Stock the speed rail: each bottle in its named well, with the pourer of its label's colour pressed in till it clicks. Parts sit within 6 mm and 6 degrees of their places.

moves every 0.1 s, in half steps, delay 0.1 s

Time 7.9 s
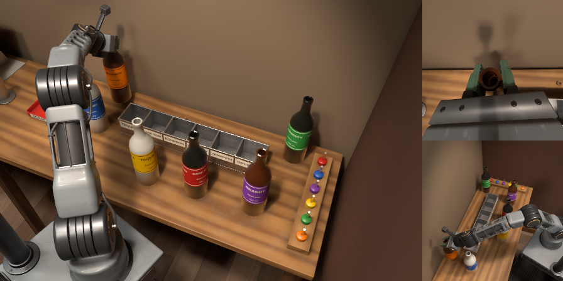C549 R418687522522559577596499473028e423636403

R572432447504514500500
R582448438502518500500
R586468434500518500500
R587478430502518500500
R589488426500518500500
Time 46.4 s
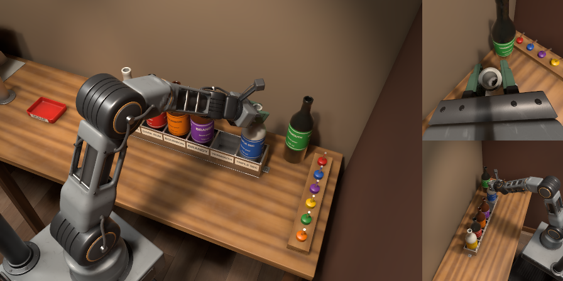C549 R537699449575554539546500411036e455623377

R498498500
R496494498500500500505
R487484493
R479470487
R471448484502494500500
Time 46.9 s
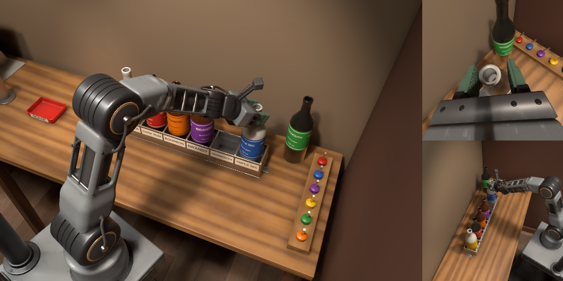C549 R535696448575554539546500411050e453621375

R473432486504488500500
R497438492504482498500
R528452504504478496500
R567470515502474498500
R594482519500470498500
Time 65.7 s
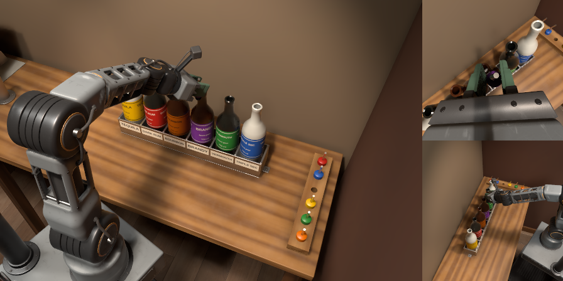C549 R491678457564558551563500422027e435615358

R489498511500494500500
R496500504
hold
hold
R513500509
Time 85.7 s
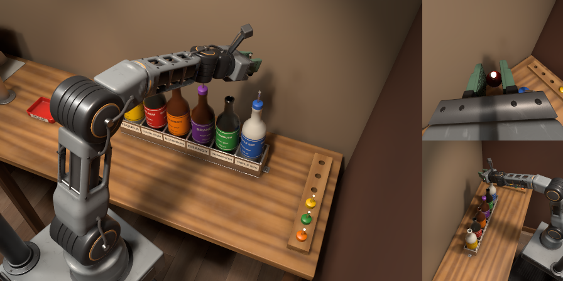C549 R523665467569541560566501424028e445618370

R392502538498482502500
R390502536498482502500
R390504532500482504500
R389510522498482504500
R389518514496482502500
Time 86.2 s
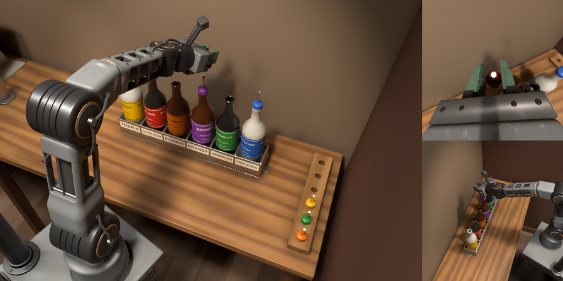C549 R494666475557543570577501436028e438616365

R390524506496482502500
R390530502494484502500
R391532496494484502500
R395532493496482502500
R407528493496482502500
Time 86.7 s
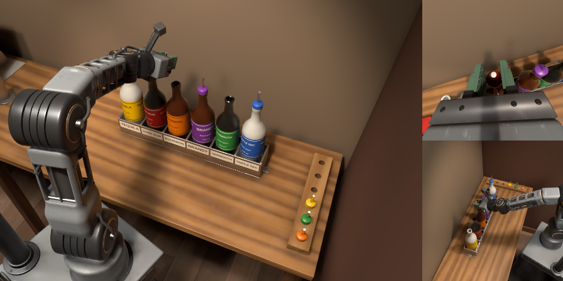C549 R464673474545546576586500449028e433615360

R423524495496486502500
R448518498496490500500
R468512498498494500500
R486506499
hold
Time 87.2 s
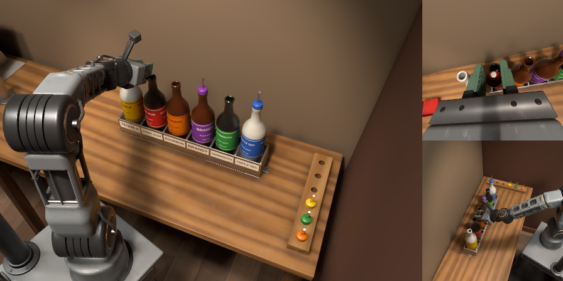C549 R451677473539548578590500456028e432615359

hold
hold
R509500511498500500500
R516502525
R518506533498500502500
R518506533
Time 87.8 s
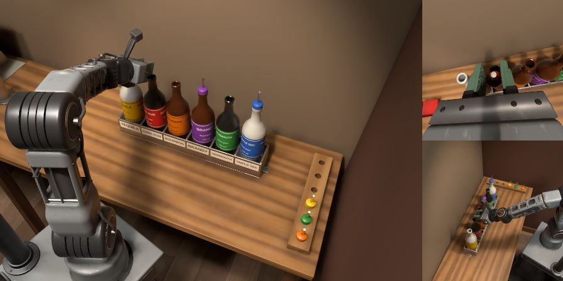C549 R454678478538550578590500456028e433616363

R514508525
R507512516
R502516506
R500520500
R500524498
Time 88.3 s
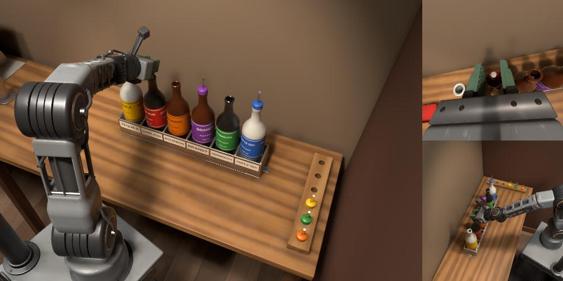C549 R456681482538550578590500456028e433617369

R500528500
R500534500
R500536500
R500538500
R500534500
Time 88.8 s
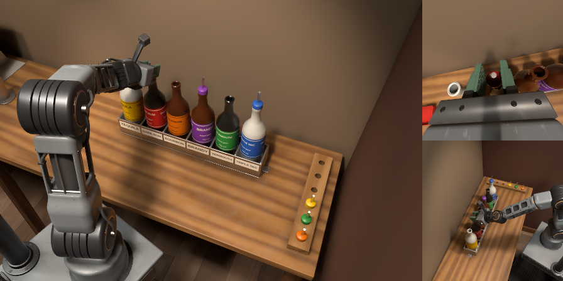C549 R456685482539547579590500456028e433617371

R502514500
R500496500
R500492500
R500490500
hold
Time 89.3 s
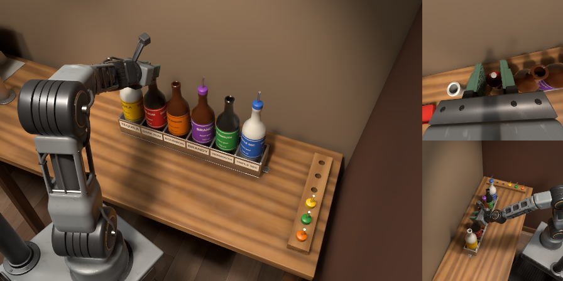C549 R456685482538550578590500456028e433617370

hold
hold
hold
hold
R500496498502500500517
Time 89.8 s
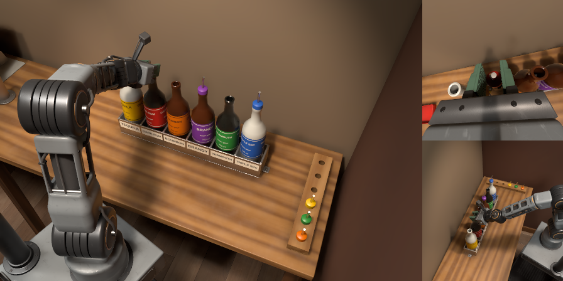C549 R456684482538550578590500456028e433617370

R500498498
hold
R500502496
R500506496498500500500
R498502494
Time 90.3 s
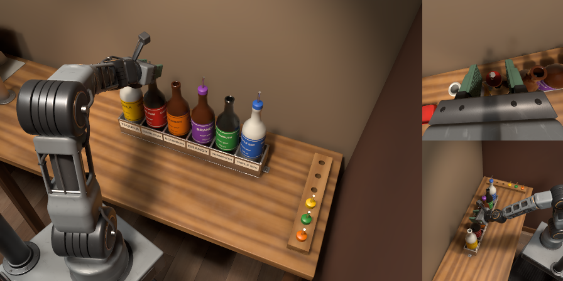C549 R456684482538550578590500456045e433617370

R491496483
R486492467
R486492449500502500500
R497496434498506500500
R527510428496516500500
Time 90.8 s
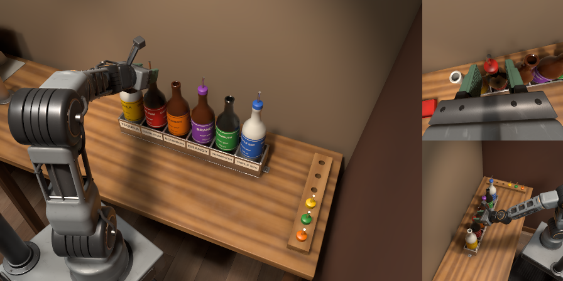C549 R454683471540550577589500454045e433615360

R557522428496526500500
R579532430498532502500
R590536434498536502500
R594536435498538502500
R594538435496538502500
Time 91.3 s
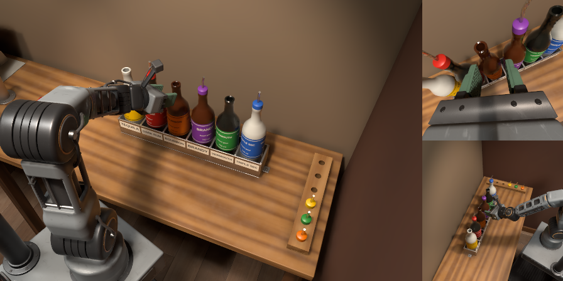C549 R474690453559552562573500431045e433615355

R594538433498538502500
R594536433498538500500
R592536433498538500500
R591538431498538500500
R589538430498538502500
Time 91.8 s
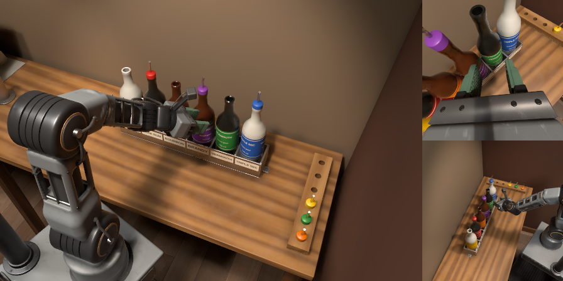C549 R498700435575553538545500411045e436615360

R587538428498536502500
R585536426498536502500
R585538426498534500500
R585538426500532500500
R583538424500532502500
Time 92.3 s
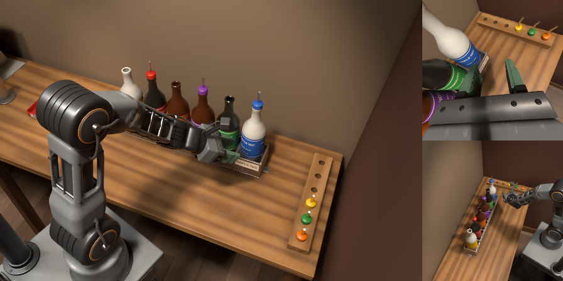C549 R521710416583555513516500401045e446618367

R581538422498530502500
R579540422498528502500
R579540424500526502500
R577540422500524500500
R577540422500522500500
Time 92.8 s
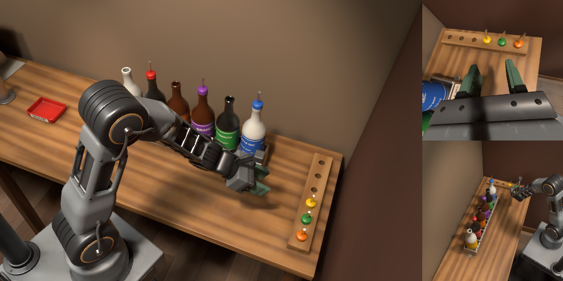C549 R542720397582556492491499400045e461623371

R575538423500520502500
R565534431500516500500
R552528444500512500500
R535520461500510500500
R522512476
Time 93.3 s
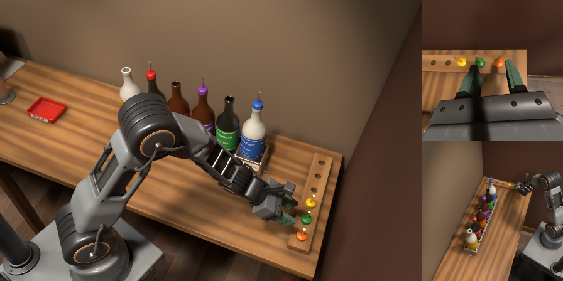C549 R558728380580557481477500403045e474630370

R509506489
hold
hold
hold
R508514499
R518528497
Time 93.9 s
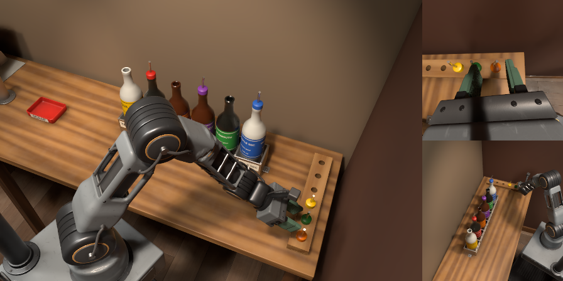C549 R559729379580557481477500403045e476631370

R530546494
R533556492
R531556492502502500500
R526544494502502500492
R516530497
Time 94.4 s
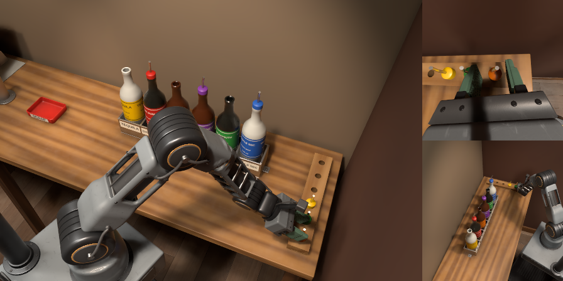C549 R567741378580557481476500403045e488641372

R510518497500498500471
R506510498
R504506498500500500500
hold
hold
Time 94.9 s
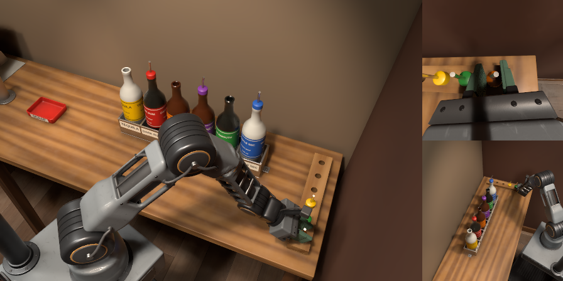C549 R569745377580557481477500403028e489643372

R500492500
R500474500
R494446500
R486426505
R472420524500498500500
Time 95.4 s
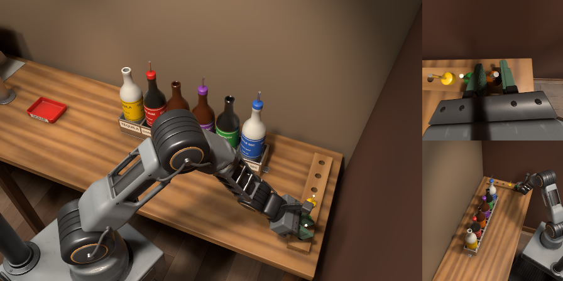C549 R567735378580557481477500403028e483637370

R455426543498494500500
R440438560498492500500
R435446571500490500500
R433452575500486502500
R431456577500484502500
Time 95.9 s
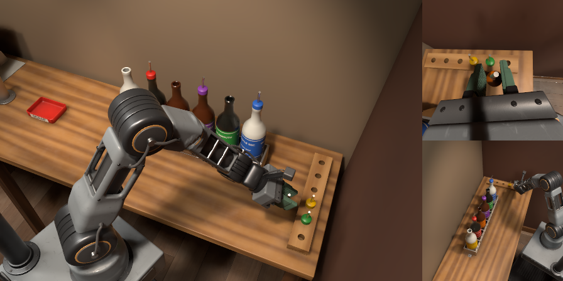C549 R552718393581557487485499401028e465625371

R429458579500482500500
R429458579500482500500
R427458579500480500500
R425460577500478500500
R425460577500476500500
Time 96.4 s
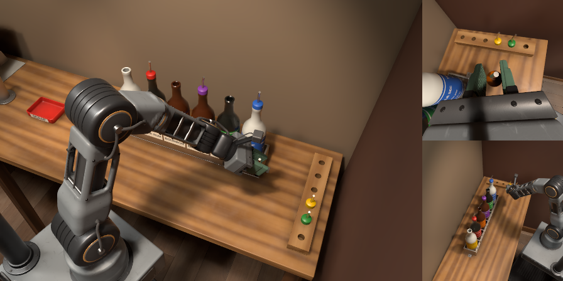C549 R530706415582557503504499400028e450619369

R425460575500474500500
R423458576500474500500
R423458576500474500500
R421458576500472502500
R419460574502470502500
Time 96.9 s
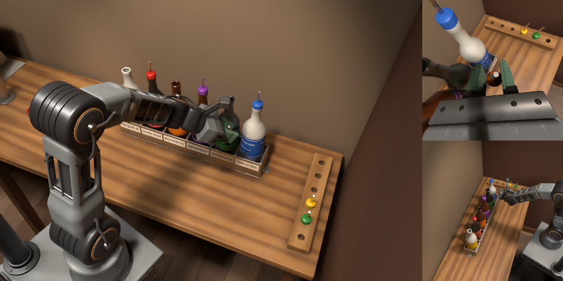C549 R511696432579557520525499403028e439616364

R417458572502468500500
R417458572500468500500
R417460572500468500500
R417460572500468500500
R415460572500468500500
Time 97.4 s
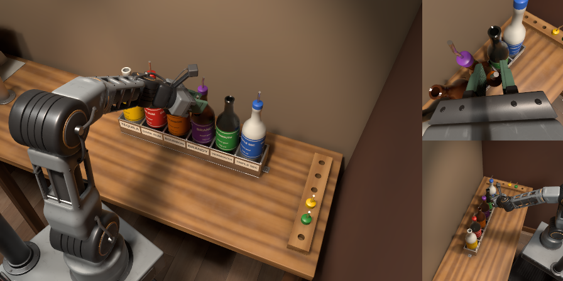C549 R489685451570557542552499414028e435615359

R417462568500468500500
R428470561502472500500
R442476552502476500500
R459484539500482500500
R474490524500490500500
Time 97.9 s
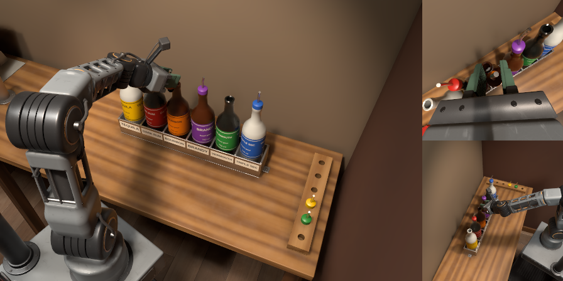C549 R471678465559557557570499429028e433615360

R489496511
R496500504500498500500
hold
hold
R513498509
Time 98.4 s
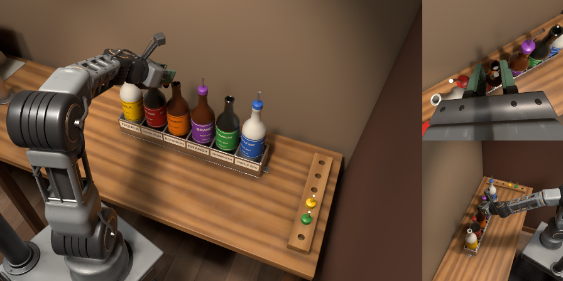C549 R469677467558557558571499430028e433615361

R523498520
R528502526
R526506524502500500500
R519510519
R513512511
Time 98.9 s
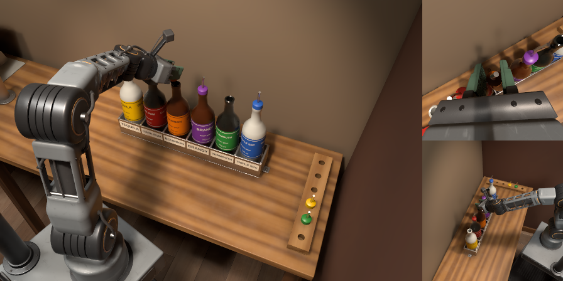C549 R475678472558557559572500430028e435616367

R504516506
R500520502
R500524500
R500526500
R500532500
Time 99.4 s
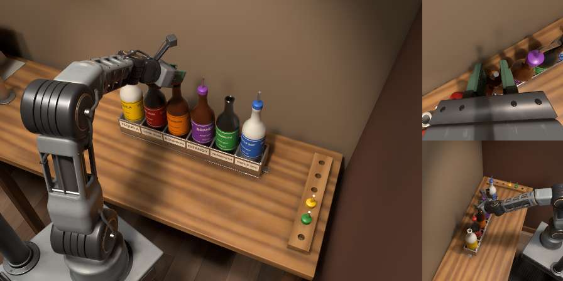C549 R476684473558557559572500430028e436617370

R500538500
R500540500
R502534500
R502514500
R502494500
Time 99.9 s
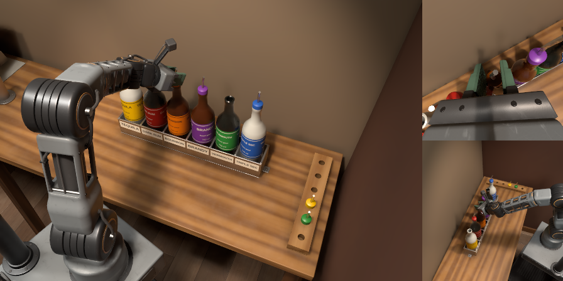C549 R476685473558555560572500430028e436617370

R502488500
hold
hold
hold
hold
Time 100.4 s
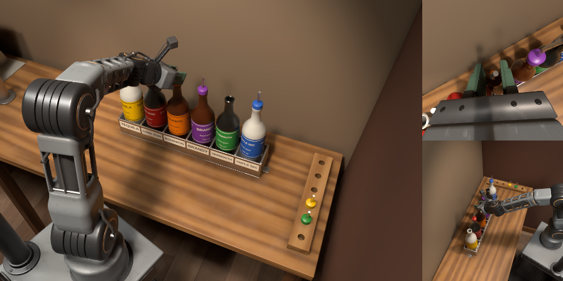C549 R476684473557557559572500430028e436617370

hold
R498494498500500500500
R498494498500500500517
R498496498
R500498498
R500500498
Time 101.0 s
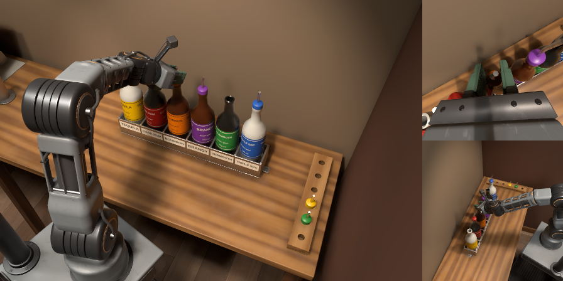C549 R476684473557557559572500430028e436617370

hold
R498502496
R494502494
R485498485
R478492475
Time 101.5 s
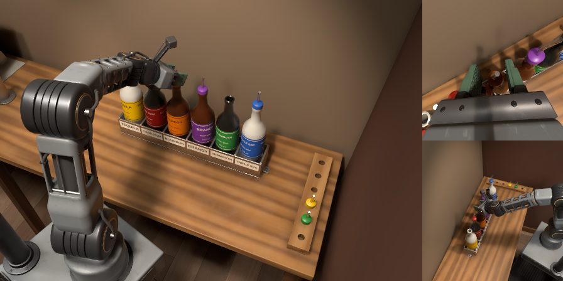C549 R474683471558557559572500430045e435617368

R471494460
R474500446498504500500
R498510440498512500500
R530522440498520500500
R562534439498528500500
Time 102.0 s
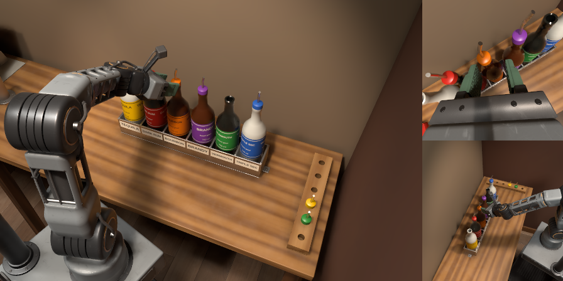C549 R473685458562557554566499425045e433615358

R580538438498534502500
R588538440500538500500
R592538441500538500500
R592538443500538500500
R592540441500536498500
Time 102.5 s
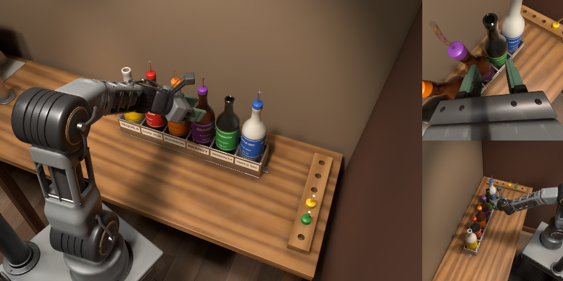C549 R496695442576558531538499407045e437616363

R590540441500534498500
R588540440500532498500
R588538440500532498500
R588538438500530498500
R586540438500528498500
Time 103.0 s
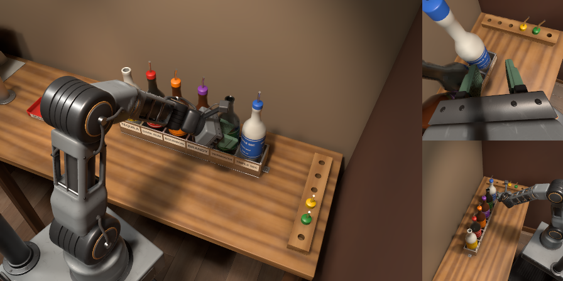C549 R520705427582556507510499400045e446619372

R584542438500526498500
R584542438500524498500
R584542438500522498500
R582542436500520498500
R582544436500518498500
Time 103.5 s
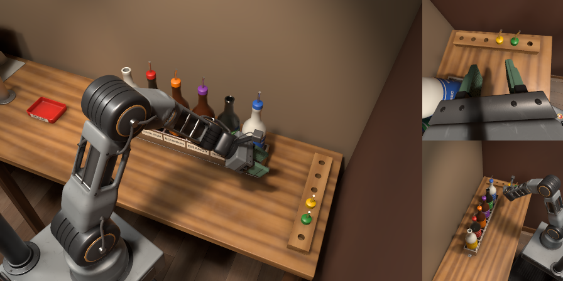C549 R542716410583555490488499401045e461625377

R580544436500516498500
R578542438500514498500
R568536445500512498500
R555530454500508498500
R536522469500506500500
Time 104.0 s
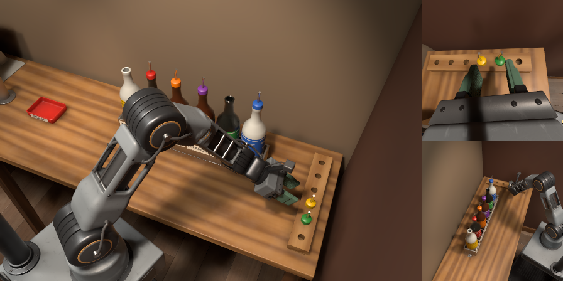C549 R562727394582554479476500403045e476634377

R523514482
R512506493
hold
hold
R508512497500500498500
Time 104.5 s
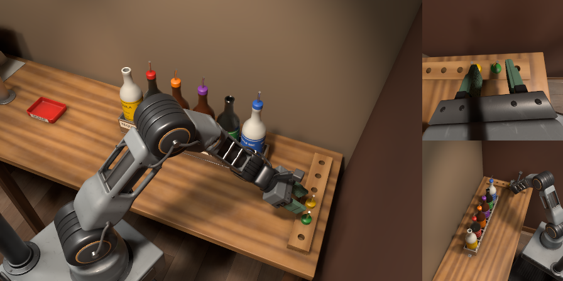C549 R564728393581554479475500403045e479635377

R518528495
R528546492
R531556492
R530554492
R526544494500500500492
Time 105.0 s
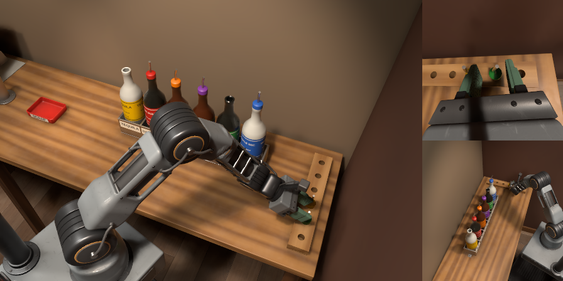C549 R571740391582554479475500403045e487645379

R518530495
R510518497500500500471
R504510500
R502504500
hold
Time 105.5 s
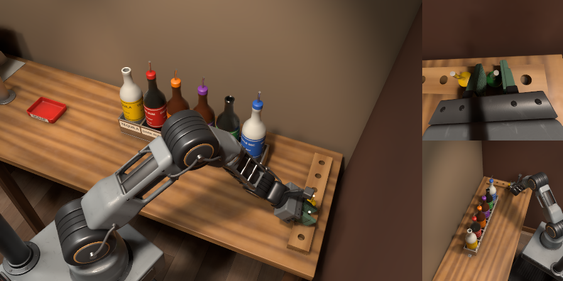C549 R574744391582554478475500403028e490649379

hold
R502492500
R500476500
R496446500
R488424505500498500500
R473414520500496500500
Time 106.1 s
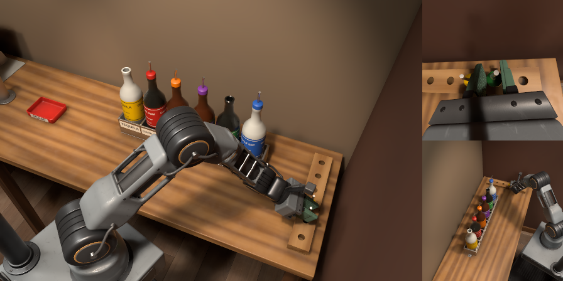C549 R573734391582554479475500403027e485642377

R459414537500494502500
R448422552500490502500
R442430558500486502500
R438436563498484502500
R437436567498482500500
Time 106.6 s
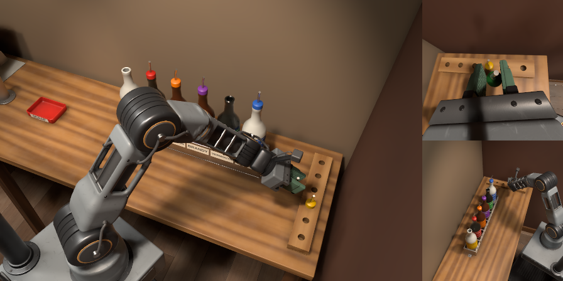C549 R559714404583555487485499401027e468628375

R435440567500482500500
R433442567500480502500
R433442567500476502500
R431442567500474500500
R429444567500472500500
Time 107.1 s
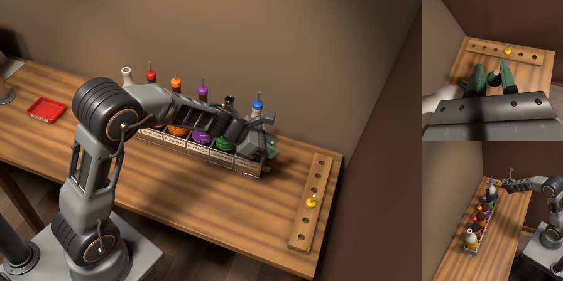C549 R540698421583555503505499400027e452620371

R429444567500470500500
R429446567500468500500
R427448567502468500500
R427448569502466500500
R429452569500466500500
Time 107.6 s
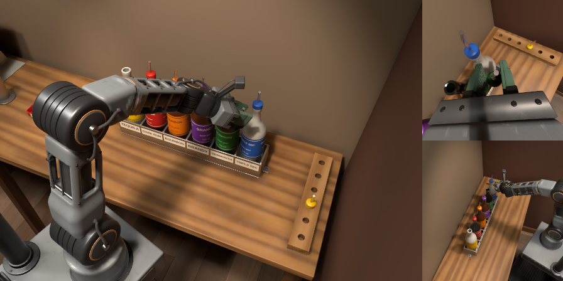C549 R520684439579555527533499406027e440616363

R438460565500468500500
R452470558502474500500
R469482542502482500500
R482492525502488500500
R493496513
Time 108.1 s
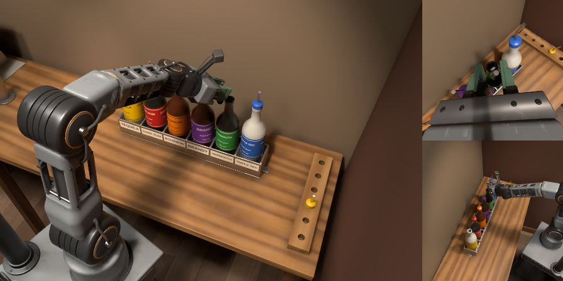C549 R509677451572555543552500414027e438616361

hold
hold
hold
R513498507
R527498514498500500500
R533502518
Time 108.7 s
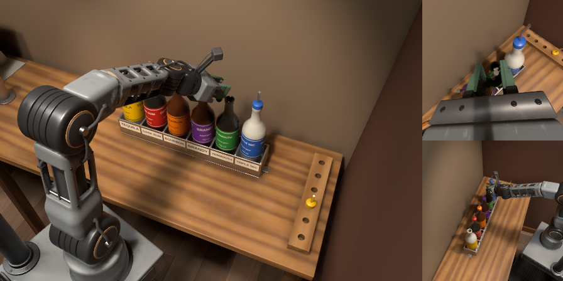C549 R510677453571555544552500415027e439616363

R531506518
R523510514
R515512509
R506516504
R502520500
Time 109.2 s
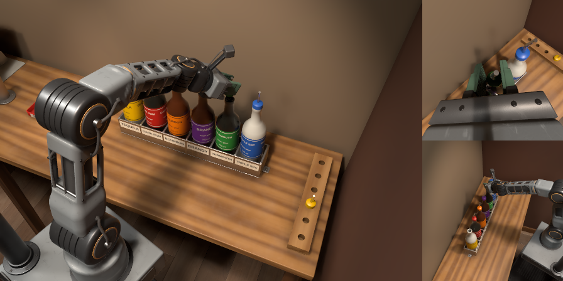C549 R516679457571555543552499415027e443617368

R500526500
R500526500
R500532500
R500536500
R500538500
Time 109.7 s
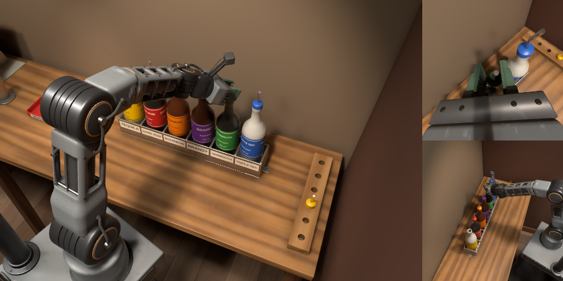C549 R516684457572554544552500415028e444618370

R500534500
R500514500
R500496500
R502492500
R500490500
